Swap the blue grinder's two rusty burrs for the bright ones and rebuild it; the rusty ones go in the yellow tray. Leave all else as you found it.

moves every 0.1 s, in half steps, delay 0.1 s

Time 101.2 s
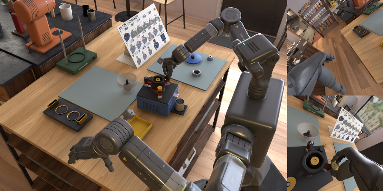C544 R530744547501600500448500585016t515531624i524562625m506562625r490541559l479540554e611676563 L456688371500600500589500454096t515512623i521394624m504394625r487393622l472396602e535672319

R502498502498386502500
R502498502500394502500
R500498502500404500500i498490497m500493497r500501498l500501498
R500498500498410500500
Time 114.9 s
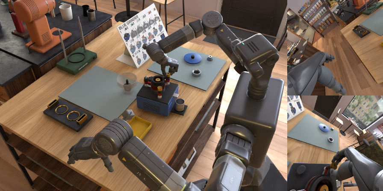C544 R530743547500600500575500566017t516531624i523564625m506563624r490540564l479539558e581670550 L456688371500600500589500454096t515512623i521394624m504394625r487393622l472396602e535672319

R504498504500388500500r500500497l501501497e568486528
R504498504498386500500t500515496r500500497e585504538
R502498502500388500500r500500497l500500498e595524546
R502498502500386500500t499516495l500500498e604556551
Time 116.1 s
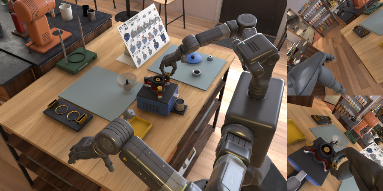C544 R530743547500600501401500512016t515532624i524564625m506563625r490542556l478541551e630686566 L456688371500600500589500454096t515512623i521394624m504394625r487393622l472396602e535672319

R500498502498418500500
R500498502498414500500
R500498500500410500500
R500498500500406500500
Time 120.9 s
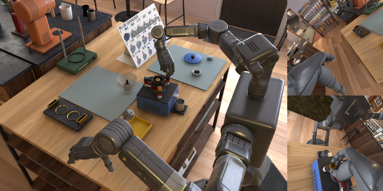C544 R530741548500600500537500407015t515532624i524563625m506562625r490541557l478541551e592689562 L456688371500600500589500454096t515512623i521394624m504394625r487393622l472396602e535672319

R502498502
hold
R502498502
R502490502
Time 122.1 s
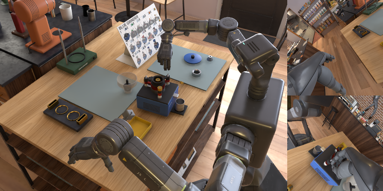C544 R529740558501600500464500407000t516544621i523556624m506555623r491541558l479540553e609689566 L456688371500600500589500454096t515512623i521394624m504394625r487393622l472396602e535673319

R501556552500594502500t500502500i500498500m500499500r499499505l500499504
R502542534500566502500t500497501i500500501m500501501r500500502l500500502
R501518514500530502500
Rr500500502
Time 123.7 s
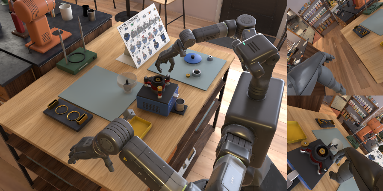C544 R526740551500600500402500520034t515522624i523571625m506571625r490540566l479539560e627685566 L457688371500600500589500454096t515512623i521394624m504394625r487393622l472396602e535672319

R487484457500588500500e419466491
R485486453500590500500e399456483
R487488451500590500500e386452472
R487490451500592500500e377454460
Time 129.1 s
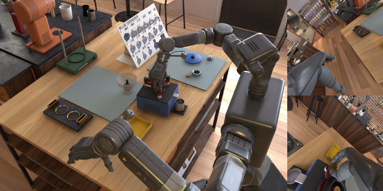C544 R517744520500600500471500404016t515531624i524561625m506562625r490542556l478542551e593697563 L456688371500600500589500454096t515512623i521394624m504394625r487393622l472396602e535672319

R500498502500384500500e399498453
R502498502500384500500e402486446
R502498502500384500500
R502498500502384500500e422472441
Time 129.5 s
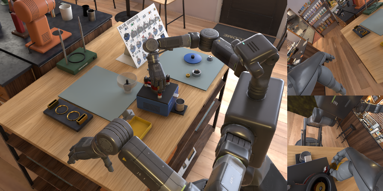C544 R517744520500600499548500412016t515531624i524561625m506562625r490542556l478542551e574697553 L456688371500600500589500454096t515512623i521394624m504394625r487393622l472396602e535672319

R502498500502384500500e432442438
R502498500502384500500e444418438
R502498502502408500500e467436452
R502498502502450500500
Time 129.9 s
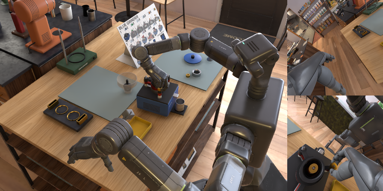C544 R517744520500600499593500463016t516530624i524561625m506562625r490542556l478542551e565688544 L456688371500600500589500454096t515512623i521394624m504394625r487393622l472396602e535672319

hold
hold
hold
R504498502502502502500t500514496i499493498m500493498r500501500
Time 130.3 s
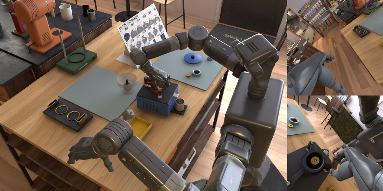C544 R517744520501600499599499484016t516530624i524561625m506562625r490542556l478542551e563685541 L456688371500600500589500454096t515512623i521394624m504394625r487393622l472396602e535672319

R502498502502510502500t500505499i500497499m500498499
R502498502500548500500t500499500i500501500m500501500r500499500
R502500502500590500500t500499500i500501500m500501500r500499500e530506532 Le498502500
R504500502500616500500t500498500i499502500m500501500
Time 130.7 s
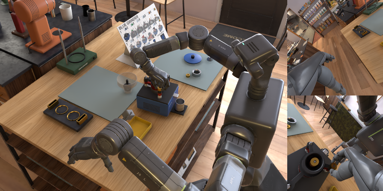C544 R517743520500600500594500465019t515529624i524562626m506564625r490542556l478542551e566686544 L456688371500600500589500454096t515512623i521394624m504394625r487393622l472396602e535672319

R502498502500620500500t501498500i500502500m500502500e568498554
R502498502500620502500t500496500i500506500m500504500r500500501l500499501
R502496502500620502500r500498503e594490558
R504498500498622502500m500503500r500499506l501498505e600486553
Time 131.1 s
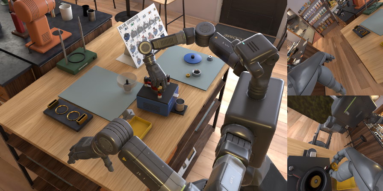C544 R517744520500600501548501412024t516526624i524566626m506566626r490542556l478541551e576685552 L456688371500600500589500454096t515512623i521394624m504394625r487393622l472396602e535672319

R504498500498622502500i500501500l501499504
R504498502498622502500r500500503e600470533
R504498502500618502500r500500502l500501503
R502498500500608502500r500500502e570442503
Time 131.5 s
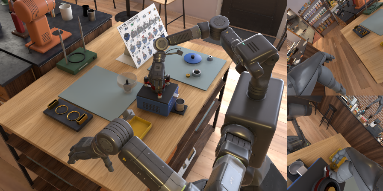C544 R517744520501600501468501405029t515524624i524569626m506569626r490541562l479540555e595682561 L456688371500600500589500454096t515512623i521394624m504394625r487393622l472396602e535673319

R502498498498592502500r500500502l500500502
R502498498500582502500r500500502l500500501e524416472
R502498500500568502500r500500502
R502498502500558500500l500500501e493414452
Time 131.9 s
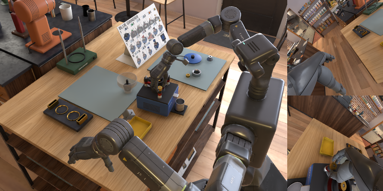C544 R517744520500600500413500451030t515524624i524569626m506569626r490540565l478540558e605664557 L456688371500600500589500454096t515512623i521394624m504394625r487393622l472396602e535673319

R502498502500552500500e489442463
R502498502500552500500e490466477
R502500500500556500500l501499501e493490492
R502500502500562500500e490512505
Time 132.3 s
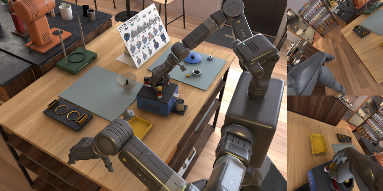C544 R517743520500600500402500480030t515524624i524569626m506569626r490540566l478540559e603657553 L456688371500600500589500454096t515512623i521394624m504394625r487393622l472396602e535673319

R500500502500568500500e483530513
R498496502500574502500e473540516
R498498502500592502500e448542507
R498498502500608500500
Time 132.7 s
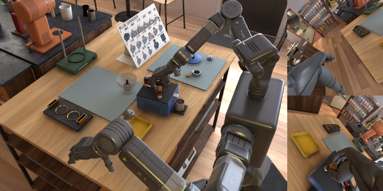C544 R517743520500600500405500532030t515524624i524569626m506569626r490540566l479539560e598663555 L456688371500600500589500454096t515512623i521394624m504394625r487393622l472396602e535673319

R500500502500618500500
R500500500500622500500
R502500500500620500500e403490432
R502502502500620498500
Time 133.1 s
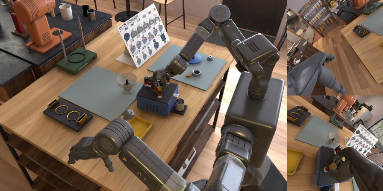C544 R517743520499600500448500585029t515524624i524569626m507568625r490540566l479539560e584663548 L456688371500600500589500454096t515512623i521394624m504394625r487393622l472396602e535673319

R504502504500622498500
R504502502498622498500e432514444
R502500502498622498500e445512450
R500500500500614498500
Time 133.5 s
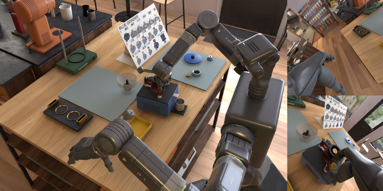C544 R517744520500600500536500593030t515524624i524569626m506569625r490540566l479539560e567664535 L456688371500600500589500454096t515512623i521394624m504394625r487393622l472396602e535672319

R500498500500576500500
R502500500500532500500
hold
hold
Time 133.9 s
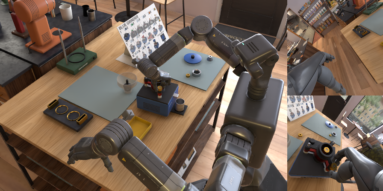C544 R517744520500600500573500569030t515524624i524569626m506569625r490540566l479539560e563667533 L456688371500600500589500454096t515512623i521394624m504394625r487393622l472396602e535672319

hold
R502498502500498500500t500505500i500494500m500494500
Rt500511500m500490500
R502498502500496500500i500494500m500494500
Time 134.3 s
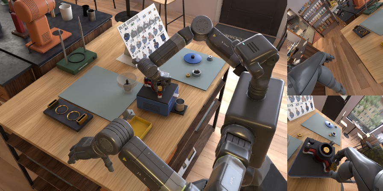C544 R517743520500600500572500569024t515527624i524566626m506566626r490540566l479539560e563667533 L456688371500600500589500454096t515512623i521394624m504394625r487393622l472396602e535672319

R502498502500488500500t500499500i500494500m500495500
R502500502498452500500t501506498i499497499m500497498r500500499l500500499
R502500502498412500500t501513496i499495498m500494497r500500497l500500497e529474514
R502498502500386502500t501519494i498493497m499493496
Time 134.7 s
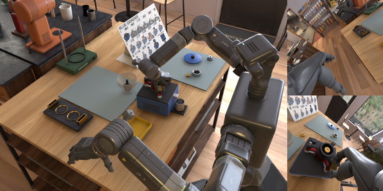C544 R517744520501600500563500578018t515528625i524562626m506561626r490540566l479539560e564666533 L456688371500600500589500454096t515512623i521394624m504394625r487393622l472396602e535672319

R502498502500380502500r500500497l501500497
R502498502500380500500i499492497m500492497r500500497e565482548
R502496502500380500500i499491497r500500497l501501498
R502496502500380500500r500500497l500501498e586498560
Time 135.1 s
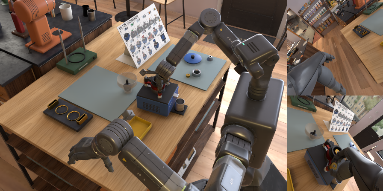C544 R517744520500600500489500599016t516530624i523562625m506561625r490540562l479539556e575661540 L456688371500600500589500454096t515512623i521394624m504394625r487393622l472396602e535672319

R502498502498380502500e597534578
R502498502498380502500t499517495r500501497l500500498
R502498502498382502500
R502496502500394502500r500501498l500501498
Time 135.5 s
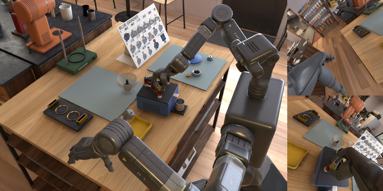C544 R517744520501600500420501560016t516530624i524562625m506561625r490540559l479540554e593666554 L456688371500600500589500454096t515512623i521394624m504394625r487393622l472396602e535673319

R502498502500408500500
R502498502498416500500
R502498502498420500500r499501499l500501499
R502498502498426502500e519544519
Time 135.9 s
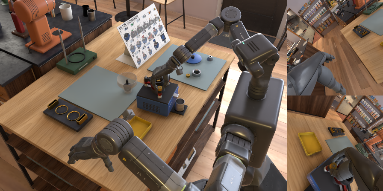C544 R517743520501600501401501490016t515531624i524562625m506561625r490541557l478541552e607674562 L456688371500600500589500454096t515512623i521394624m504394625r487393622l472396602e535673319

R502498502498428500500e507566522
R502498502498424500500t500515496i499492498r500501499e495582520
R502498502498416500500t499511497i499494499m499494498e479582513
R502498502498408500500t500513496i499493498m499493497
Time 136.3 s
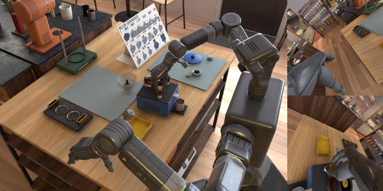C544 R517743520500600501418500442016t515530624i524562625m506561625r490542556l478542551e606688565 L456688371500600500589500454096t515512623i521394624m504394625r487393622l472396602e535673319

R502498502500396500500t500515495i498492497m500492496
R502498502500386500500t500516495i498491497m500491496e418526479
R502498502500380500500
R502498502500378500500e395506457
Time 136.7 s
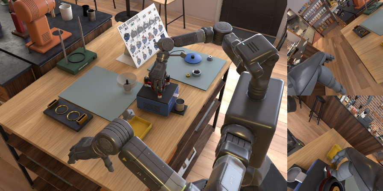C544 R517743520500600500466500406016t515531624i524562625m506562625r490543556l478542551e596694564 L456688371500600500589500454096t515512623i521394624m504394625r487393622l472396602e535673319

R502498502500378500500
R502498502500380500500
R502498502502380500500e410496440
R502498500502380500500e424464437
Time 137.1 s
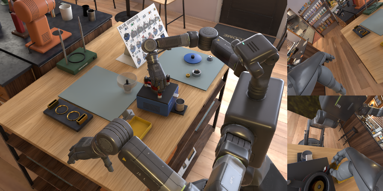C544 R517743520500600499546499411016t515531624i524562625m506561625r490543556l478542551e577696555 L456688371500600500589500454096t515512623i521394624m504394625r487393622l472396602e535673319

R502498500502380500500e438436436
R504496502502388500500e454430441
R504496502502428500500
hold
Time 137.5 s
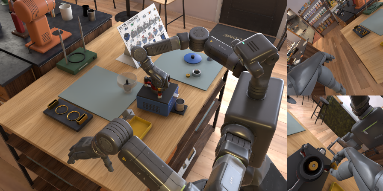C544 R517743520500600499598499478016t516531624i524562625m506561625r490543556l478542551e563685542 L456688371500600500589500454096t515512623i521394624m504394625r487393622l472396602e535673319

Rt498517495
hold
Rt498516495m500493497
R502498502t499508498i499496499m500496499
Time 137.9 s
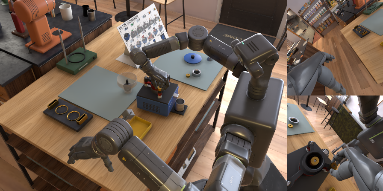C544 R517743520501600499599499484016t515530624i524562625m506561625r490543556l478542551e563685541 L456688371500600500589500454096t515512623i521394624m504394625r487393622l472396602e535672319

R502498502502502502500t501500500i500501500m500501500
R502498502502528502500t501499500i500501500
R502498502500568502500t500499500i500502500m500501500e521502521
R502498504500600500500t500498500i500502500m500502500
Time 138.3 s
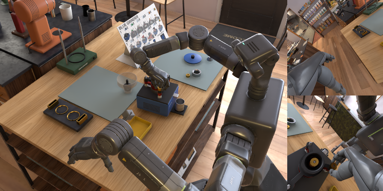C544 R517743520500600500593500465020t516528625i524564626m506562626r490543556l478542551e565685543 L456688371500600500589500454096t515512623i521394624m504394625r487393622l472396602e535672319

R504498504500610500500t501497500i500503500m500503500e551498545
R504498502500614500500t500496500i500504500m500506500r500498503l500499501
R504498502498612500500t500498500m500506499r500498506l501498505e578496555
R504498502498614502500t499499500m501503500r500499505l500498504
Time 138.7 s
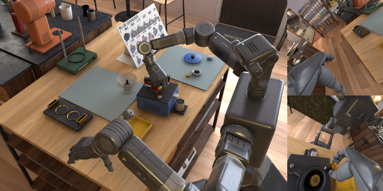C544 R517743520501600501544500410028t516525625i524568626m506569625r490541559l478541553e577685553 L456688371500600500589500454096t515512623i521394624m504394625r487393622l472396602e535673319

R502498502500614502500r500500503l501499506e591486548
R502498500500614502500r500500502e595478540
R502498500498612502500r500500502l501500503
R504498502498610502500r500500502e588462520
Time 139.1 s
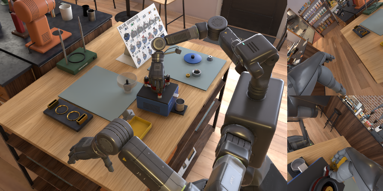C544 R517743520501600501470501405029t515524625i524569626m507569626r490541563l479539558e594681561 L456688371500600500589500454096t515512623i521394624m504394625r487393622l472396602e535673319

R504498502498606502500r500500502l500500501
R502496500498594502500r500500502e549434491
R502498498498576502500
R502498500500558500500r500500501
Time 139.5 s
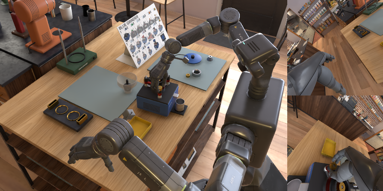C544 R517743520500600500422500437029t515524625i524569626m507569626r490541565l479539559e604673561 L456688371500600500589500454096t515512623i521394624m504394625r487393622l472396602e535673319

R500500500500550500500e495420458
R500500502502550500500e489426457
R502498502500550500500e492450468
R504498502500550500500e495476482
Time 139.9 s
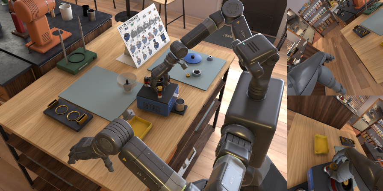C544 R517743520500600500404500472029t515524625i524569626m507569626r490541565l479539559e604657553 L456688371500600500589500454096t515512623i521394624m504394625r487393622l472396602e535673319

R504500502500550500500e493492492
R500498502500552500500e492508503
R498498500500564500500e487530517
R498500502500584500500e469550520
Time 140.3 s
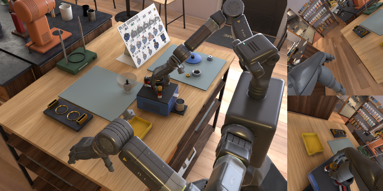C544 R517743520501600500400501509029t515524625i524569626m507569626r490541565l479539559e602659553 L456688371500600500589500454096t515512623i521394624m504394625r487393622l472396602e535673319

R498498502500600502500e447558516
R500498504500608502500e425536491
R500498502500610500500
R500500500500612498500
